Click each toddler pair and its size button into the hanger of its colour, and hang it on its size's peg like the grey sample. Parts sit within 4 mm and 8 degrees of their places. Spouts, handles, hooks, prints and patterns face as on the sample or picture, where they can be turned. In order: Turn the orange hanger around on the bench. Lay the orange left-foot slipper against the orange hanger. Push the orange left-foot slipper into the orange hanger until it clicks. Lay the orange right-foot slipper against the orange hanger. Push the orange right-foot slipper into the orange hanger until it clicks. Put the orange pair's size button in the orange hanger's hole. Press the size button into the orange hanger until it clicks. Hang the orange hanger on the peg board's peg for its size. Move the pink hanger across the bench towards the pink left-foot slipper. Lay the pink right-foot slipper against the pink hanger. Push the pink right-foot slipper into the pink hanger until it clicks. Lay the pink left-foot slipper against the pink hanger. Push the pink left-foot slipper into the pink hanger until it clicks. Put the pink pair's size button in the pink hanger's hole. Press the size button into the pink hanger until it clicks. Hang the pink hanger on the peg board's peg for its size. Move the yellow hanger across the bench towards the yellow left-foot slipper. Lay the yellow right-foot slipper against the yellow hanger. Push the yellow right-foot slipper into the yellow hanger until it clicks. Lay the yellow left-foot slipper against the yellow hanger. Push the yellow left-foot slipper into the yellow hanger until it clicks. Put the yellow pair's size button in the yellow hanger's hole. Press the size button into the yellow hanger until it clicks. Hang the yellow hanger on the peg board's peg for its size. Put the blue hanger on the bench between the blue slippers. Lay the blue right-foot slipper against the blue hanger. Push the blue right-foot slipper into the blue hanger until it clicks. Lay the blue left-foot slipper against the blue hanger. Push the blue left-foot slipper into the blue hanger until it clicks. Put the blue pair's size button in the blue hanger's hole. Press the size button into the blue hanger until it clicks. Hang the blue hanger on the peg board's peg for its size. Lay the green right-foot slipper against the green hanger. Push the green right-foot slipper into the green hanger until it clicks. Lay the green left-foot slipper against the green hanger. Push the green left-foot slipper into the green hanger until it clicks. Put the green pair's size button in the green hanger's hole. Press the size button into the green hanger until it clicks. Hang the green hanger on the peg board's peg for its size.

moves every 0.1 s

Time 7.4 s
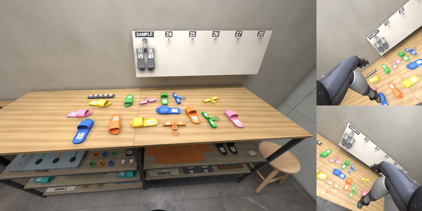C539 R550477346500600500498500600096t515488623i521606624m504606625r487607622l472604602e576490278 L449481358500600500503500400096t515512623i521394624m504394625r487393622l472396602e438490279 E498539

hold
E511500
E536502
E568503
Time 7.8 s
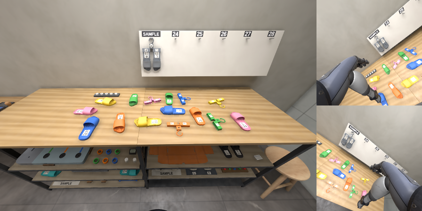C539 R555477344500600500502500600096t515488623i521606624m504606625r487607622l472604602e578490274 L455481360500600500498500400096t515512623i521394624m504394625r487393622l472396602e441489282 E501539

E592504
E598504
E581504
E550502
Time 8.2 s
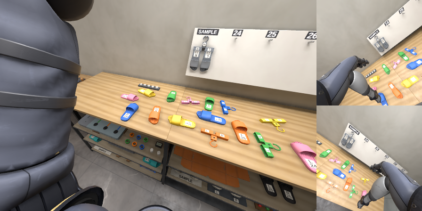C540 R596476314500600500540500592096t515488623i521606624m504606625r487607622l472604602e590489241 L509481367500600500460500408096t515512623i521394624m504394625r487393622l472396602e466489300 E523540

hold
hold
hold
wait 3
R500499500 L500499500e500499500
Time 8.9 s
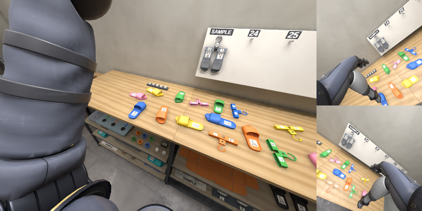C540 R602476306500600500547500588096t515488623i521606624m504606625r487607622l472604602e591489234 L520481366500600500453500412096t515512623i521394624m504394625r487393622l472396602e472489303 E528540

R500493500e500493500 L500493500e500493500
R500485500e500485500 L500485500e500485500
R499479499e500480500 L500479500e502480500
R499479499e501479499 L500478499e500479500
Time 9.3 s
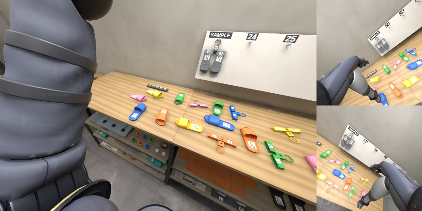C540 R602476306500600500547500588096t515488623i521606624m504606625r487607622l472604602e591489234 L520481366500600500453500412096t515512623i521394624m504394625r487393622l472396602e473489303 E528540

R500483500e502483499 L500483499e497482500
R501491500e501491499 L500491501e497490500
Re500498500 L500498501e500498500
hold
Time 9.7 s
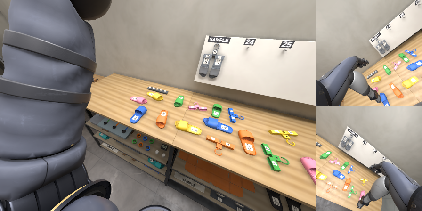C540 R603476306500600500547500588096t515488623i521606624m504606625r487607622l472604602e592489234 L520481366500600500453500412096t515512623i521394624m504394625r487393622l472396602e472489303 E528540

hold
hold
hold
R499500500
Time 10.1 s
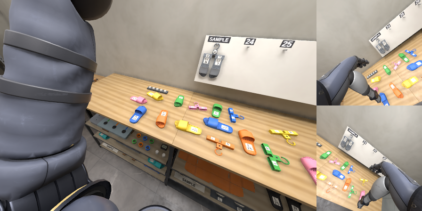C540 R603476306500600500547500588096t515488623i521606624m504606625r487607622l472604602e591489234 L520481366500600500453500412096t515512623i521394624m504394625r487393622l472396602e472489303 E528540

R498501503501499501500
R496503508503497503500
R494504512504496504500
R492504514505495506500
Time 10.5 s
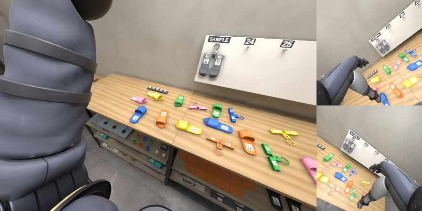C540 R601477309496600503544498590096t515488623i521606624m504606625r487607622l472604602e593490235 L520481366500600500453500412096t515512623i521394624m504394625r487393622l472396602e472489303 E528540

R489505518507493508500e508506501
R485506520508492510500e510507500
R482505521509491512500e512509502
R478503522510490515500e514511503
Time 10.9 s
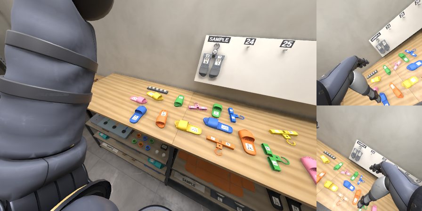C540 R594479318481597513534494594096t515488623i521606624m504606625r487607622l472604602e597493235 L520481366500600500453500412096t515512623i521394624m504394625r487393622l472396602e473489303 E528540

R475502522511490519500e516513502
R472499520512490522500e517515501
R471495517512490525500e518517501
R470490513511490529500e519519501
